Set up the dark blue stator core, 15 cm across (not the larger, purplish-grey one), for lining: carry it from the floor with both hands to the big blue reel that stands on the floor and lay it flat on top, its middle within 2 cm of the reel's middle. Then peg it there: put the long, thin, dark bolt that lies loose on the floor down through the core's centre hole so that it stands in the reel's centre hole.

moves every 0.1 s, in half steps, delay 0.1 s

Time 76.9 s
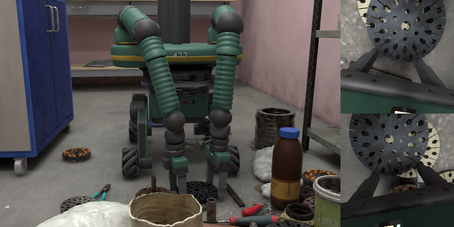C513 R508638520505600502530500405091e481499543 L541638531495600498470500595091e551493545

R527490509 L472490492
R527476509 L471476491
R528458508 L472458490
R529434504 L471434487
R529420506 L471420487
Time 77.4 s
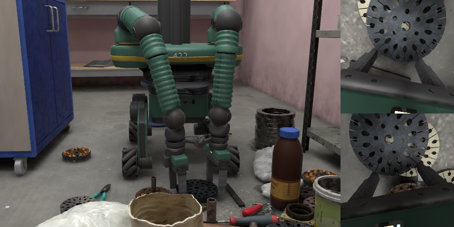C513 R508633521504600502530501405091e482491542 L541633531496600499470500595091e550486545

R527410505 L471410487
R525408504 L469406486
R520406501500504491500 L465404481497504510500
R513404500502508492500 L457404475497508510500
R503404495501510489500 L447404468495510509500
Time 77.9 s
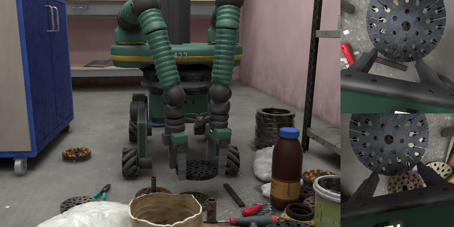C513 R506610520504600502528501404091e479470542 L539610529496600500472499596091e552465547

R496404491501514489500 L441404462495514509500
R492404489500516491500 L435404459496516512500
R491404486500516491500 L434404458496516512500
R490406485501516489500 L431402459496516512500
R490406485501516489500 L430402461497516510500
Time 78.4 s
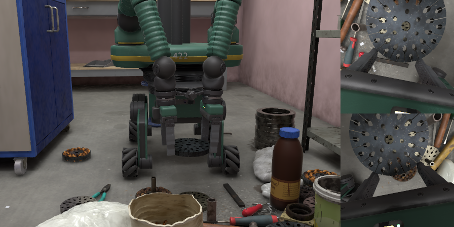C513 R497589517504600501516501401091e468451546 L531590522496600500484499599091e556450552

R490404485498516490500 L430402461496516512500
R492404485498516490500 L432404462496516512500
R494412486498516490500 L434412466496516512500
R498426487498514490500 L438424472496514512500
R507444490498508490500 L447442481496508512500
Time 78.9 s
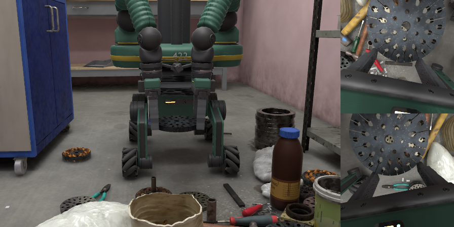C513 R487568513504600500502500400091e458437554 L522568513496600501498499600091e557443556

R515460492498506490500 L456458488497506510500
R522474496 L463474494
hold
L470486502
hold
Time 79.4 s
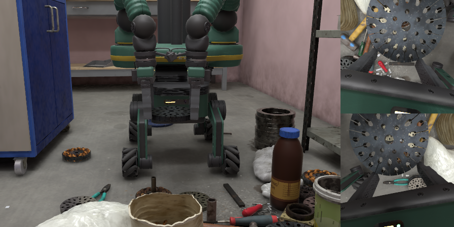C513 R484563512505600500498500400091e457435556 L519563511496600501502499600091e557442557

hold
B498500494
B496500482
B493499469
B490499458
B487499447
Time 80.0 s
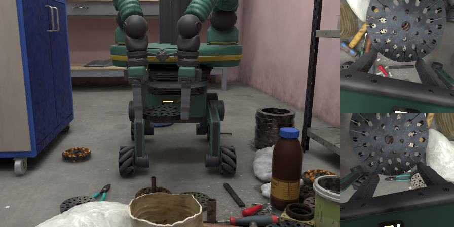C513 R471563518505600500487500401091e450434564 L506563514496600501512499599091e550442556

B486499438
B484499432
B483500428
B482500425
L472488510 B482499425
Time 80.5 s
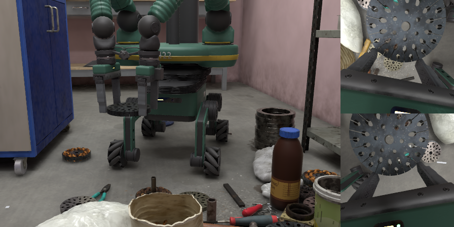C513 R444563539504600499464500407091e433434590 L476563526497600502536499593091e527442557

B483499428
B485499433
B486500439
B488500448
B490499459
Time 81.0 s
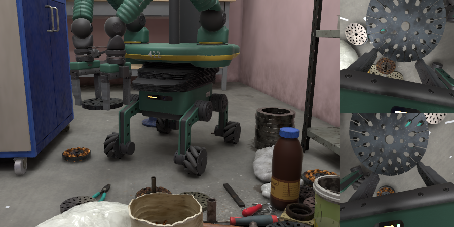C513 R422563566504600497442500418091e424435618 L450563545498600503558499582091e507442562

B493499470
B496500483
B498500494
B496500499
B490500500
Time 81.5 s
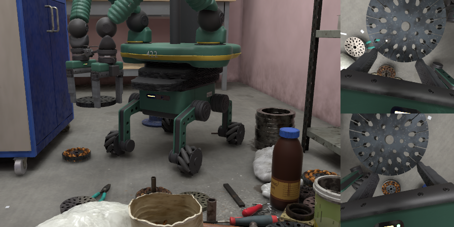C513 R418563573504600497437500422091e423435626 L445563551498600503563499578091e503442565

B483500499
B477500498
B472500498
B466500497
B460500497
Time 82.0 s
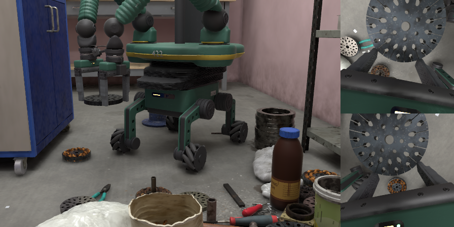C513 R425563585504600497437500422091e431434638 L452563563498600503563499578091e510442576

B455500496
B451500495
B447500495
B443500495
B439501495
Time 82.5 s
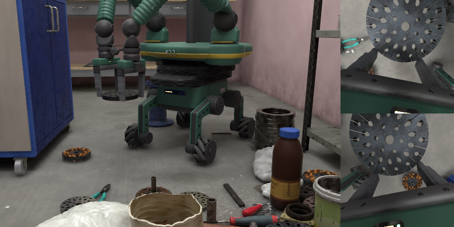C513 R440563610504600497435500424091e446434662 L466563587498600503564499576091e524442599

B436501494
B433500494
B431500494
B430500494
B429501493
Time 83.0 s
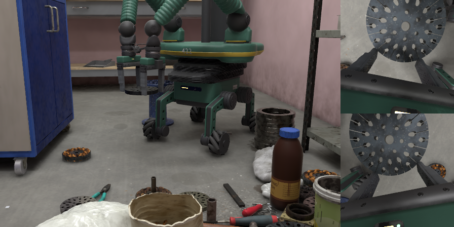C513 R462563645504600497434500425091e468434694 L488563622498600503566499575091e544442629

B428501493
B427500494
B428500494
B429501493
B431501493
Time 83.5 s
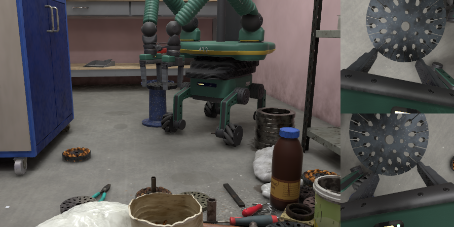C513 R482563676504600497432500427091e492434728 L508563652498600503568499573091e567442661

B433500494
B435500495
B438500495
B442500494
B446500495
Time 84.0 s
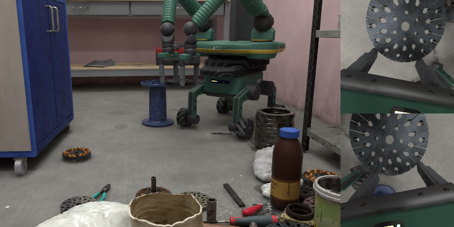C513 R503563706503600497430500428091e513435757 L528563681498600503570499572091e587442689

B450501496
B454501496
B459500496
B465500497
B471500497
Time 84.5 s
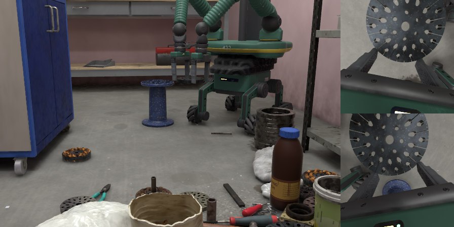C513 R519563727503600497429500429091e529435777 L543563702498600503571499571091e601442708

B476500498
B482500498
B488500499
B494500499
B498496496
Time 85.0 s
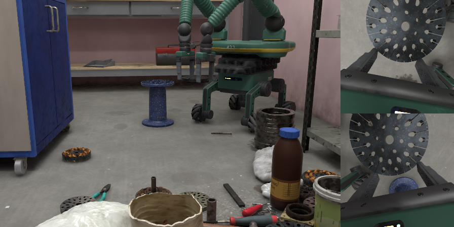C513 R523563733503600497429500430091e534435784 L547563708498600503571499570091e606442715

B500485488
B500470477
B500457467
B499448459
B498443454
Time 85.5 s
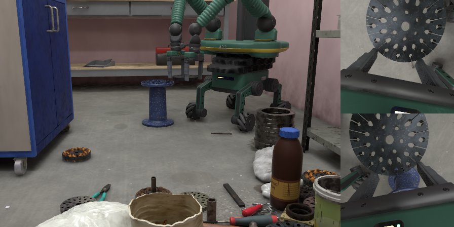C513 R503563756503600497422500437091e520435806 L525563728498600504578499563091e584442729

B498443453
B498446456
B499454462
B499464471
B500478481
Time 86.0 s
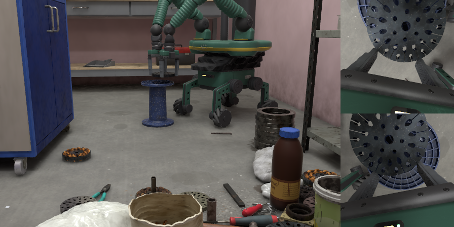C513 R477563797503600496413500451091e502434841 L494563766499600503587499550091e554442756

B500492492
hold
hold
hold
hold
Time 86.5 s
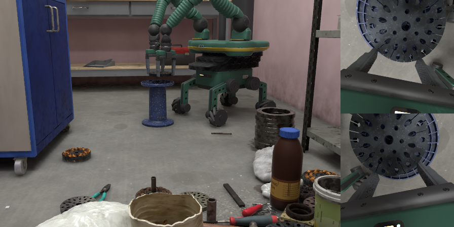C513 R476563797502600496412500452091e501434844 L493563767499600504587499549091e552442757

R509494478 L481492528 B500500500
R503500477 L475498530
R498510478 L469508529
R493516478 L466514530
R496520478 L468518531
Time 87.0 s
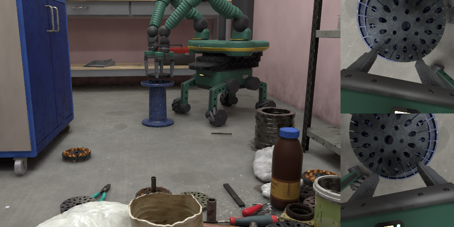C513 R473567798503600496412500452091e498438843 L490568768499600504587499549091e549446758

R500520478 L472520528
R508518477 L478516529
R513512475 L483510527
R513504475 L484502526
R513500475 L486498527
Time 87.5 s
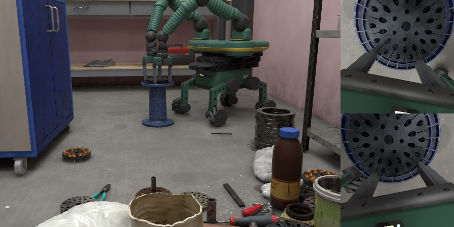C513 R471573798502600496413500452091e496443842 L488573768499600504587499549091e546451758

R515496476 L486494527
R515496476 L486496527
hold
hold
R512496481 L490496519
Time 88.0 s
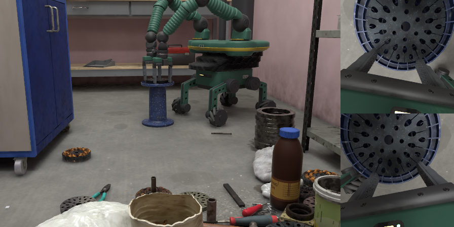C513 R471573798502600496413500452091e495443842 L488573768498600504587500548091e546451758

R508496489 L495496513
R505494496 L498494508
R501492503495500497519 L502492501506500505519
R496486507 L505486494
R494482512 L510482485
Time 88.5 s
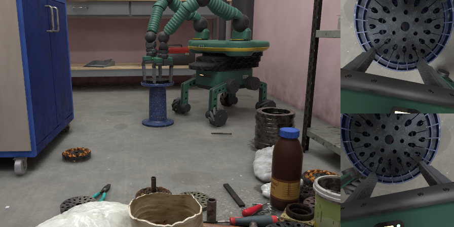C513 R471572799504600493413500451110e494443844 L489572767496600507587500548110e548450756

R494480512 L509480487
R494476512 L508476489
R493466514498498499500 L516466483500498500500
R492458516496500498500 L526460475502496501500
R494462512493500496500 L549466467503490504500
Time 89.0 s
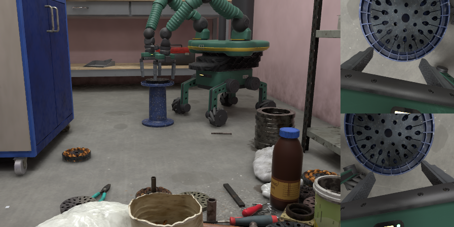C513 R469564803505599490413499451110e495438850 L494565762494600508586501551110e553444753

R496470507490500493500 L572480461504484505500
R498478504487500491500 L589490456504480505500
R500480500486500493500 L596496455504480505500
R502484501486500493500 L597508456505478507500
R503484499486500493500 L597520458505478507460
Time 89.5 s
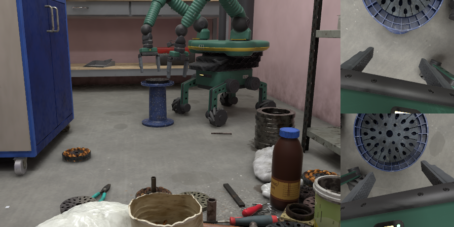C513 R468560803511597480413500451110e493437861 L515564751488599510577503564110e569433746

R503486495486500493500 L594534459506478505460
R504486493486500493500 L589544459504478505460
R504486493487500491500 L587550460503478506460
R504486493489500492500 L587550460505478507472
R503486495489500494500 L589550459505478507500
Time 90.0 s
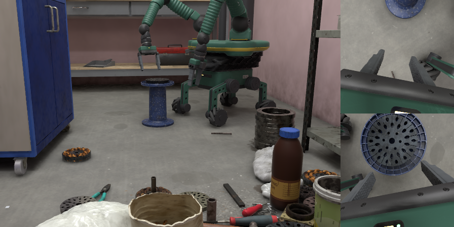C513 R469557802518593469413500451110e490440870 L539576740479597511562504579048e582437734

R505488496491500495500 L589552459503478506500
R504492497 L588550461503478506500
R501496498496500498500 L587550460505478507500
L588550458505478507500
L587552460503478506500
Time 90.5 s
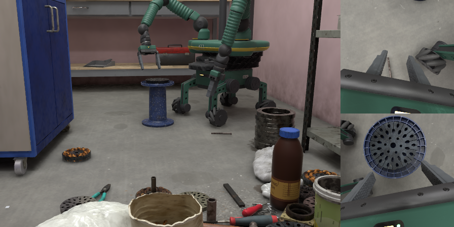C513 R469556801520591464413500451110e489441873 L564592728470595511542503591048e604451720

L584554460503478506500
L578558464503478506500
L566568469503478506500
L554576474504478505500
L546580477504480505500
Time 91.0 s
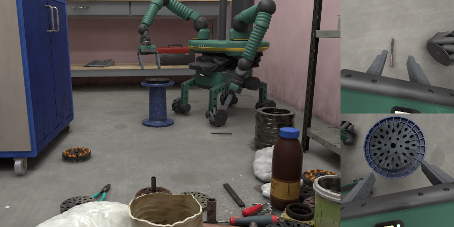C513 R469556801520591464413500451110e489441873 L582611719463592508523501597048e632472716

L537576481502482505500
L527558487500486504500
L518534491501490503500
L510514494
hold
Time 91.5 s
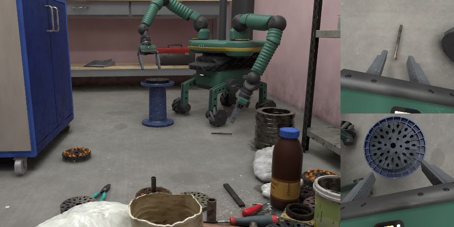C513 R469556801520591464413500451110e489441873 L587623717459591506514500599048e645489721

hold
hold
hold
hold
L498496499
hold
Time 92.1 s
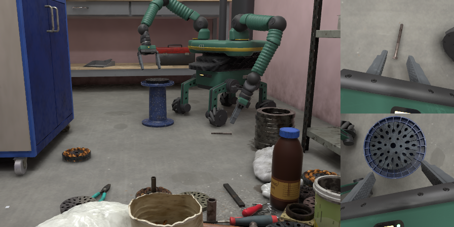C513 R469556801520591464413500451110e489441873 L587623717459591506514500599048e645488720

hold
hold
L500504500500500500488
L500516500
L498534499
L498548499498498499500
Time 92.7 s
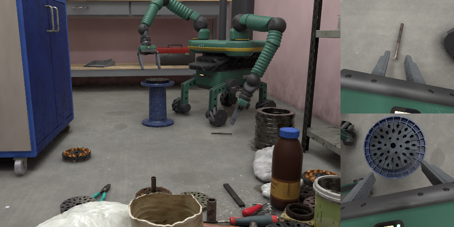C513 R469556801520591464413500451110e489441873 L587627716459591506515500599036e645493721

L498552499
L498548499498500499494
L500536500
L501526498
L501514498
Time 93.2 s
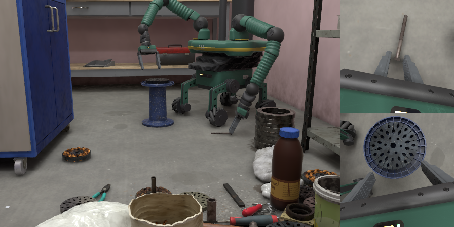C513 R469556801520591464413500451110e489441873 L587639716460591505514500599030e644504723

L500506500
L500500500
hold
hold
L502498501500500500470
hold
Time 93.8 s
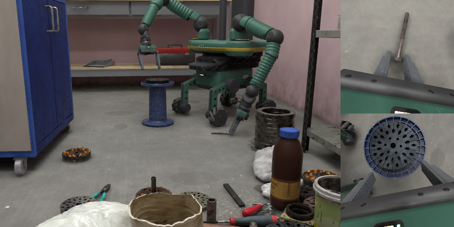C513 R469556801520591464413500451110e489441873 L587640716460591505514500599023e643506723

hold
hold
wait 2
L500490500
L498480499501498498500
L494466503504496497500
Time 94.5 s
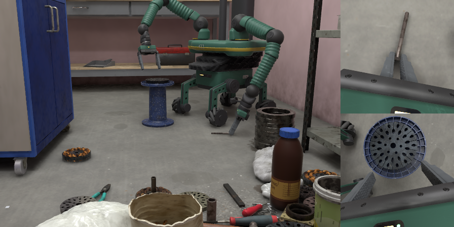C513 R469556801520591465413500451110e489441873 L587639716460592505514500599015e643504722

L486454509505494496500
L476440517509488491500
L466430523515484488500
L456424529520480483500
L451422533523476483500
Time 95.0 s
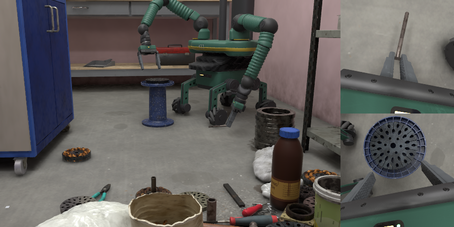C513 R469556801520591465413500451110e489441873 L581625720467594509503491600015e624484713

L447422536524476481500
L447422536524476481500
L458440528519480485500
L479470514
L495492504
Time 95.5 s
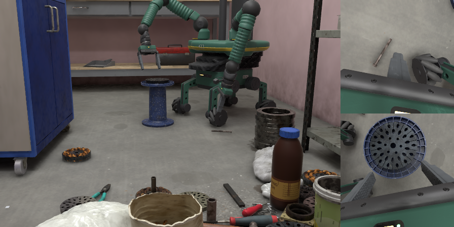C513 R469556801520591464413500451110e489441873 L569608728479596521480475595000e605467714

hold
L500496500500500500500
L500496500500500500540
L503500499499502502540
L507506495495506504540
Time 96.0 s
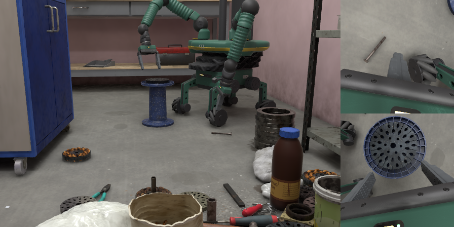C513 R469556801520591464413500451110e489441873 L569607728479595521480474595010e606468714

L513512489494510508530
L520518483492514511500
L528524481490520515500
L533528476487522516500
L532530474486524518500
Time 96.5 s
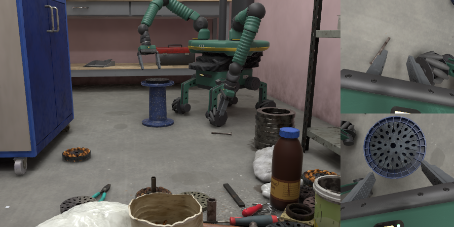C513 R469556801520591464413500451110e489441873 L575614724471594518497481598048e620475713

L534530475485524519500
L533530476485524519500
L534530475486524518500
L531528476487522516500
L526524480488518514500
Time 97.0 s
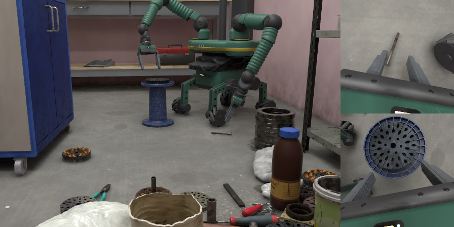C513 R469556801520591464413500451110e489441873 L582622718460591515519493598048e645492721

L521516486490512511500
L514508491494508508500
L506502497
L501500498
hold
